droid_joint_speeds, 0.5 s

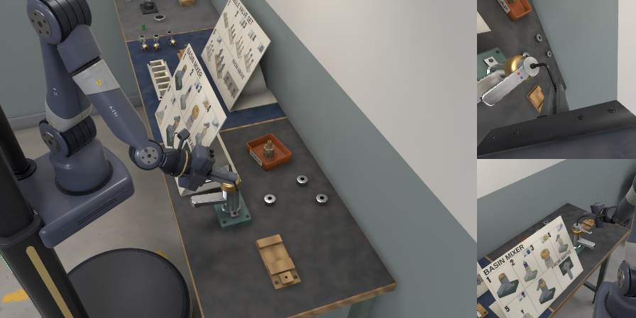R joints 78 23 123 -64 -38 125, 271 -394 1079, 68 -54 -49, 39 -29 87, 4. Torso joints 581. Base. Camera -255 -941 1870, 51 51 -69, 70 -72 -1

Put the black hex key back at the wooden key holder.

[0.09, 0.04, -0.17, -0.50, -0.16, 0.27, 1.00, 0.000, -0.001, 0.000, 0.000]
